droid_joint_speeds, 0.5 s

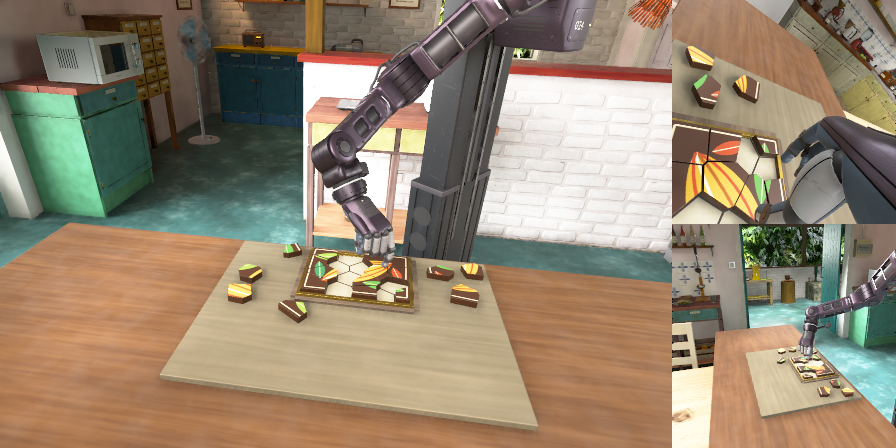R joints -40 22 65 66 87 -69 -91, 41 -527 84, 0 0 -100, 100 5 0, 30, tips 13 10 104, 13 69 105, 5 36 62, -8 34 55, -18 33 50. Torso joints 926. Base. Camera 445 -1028 497, -62 62 -48, 69 72 4

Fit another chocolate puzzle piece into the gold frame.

[0.00, 0.00, 0.00, -0.01, 0.00, 0.00, 0.00, 0.63, 0.000, 0.000, 0.000, 0.000, 0.000, 0.000, 0.000, 0.000, 0.000, 0.000, 0.000, 0.000, 0.000, 0.000, 0.000, 0.000, -0.082, -0.071, -0.261]
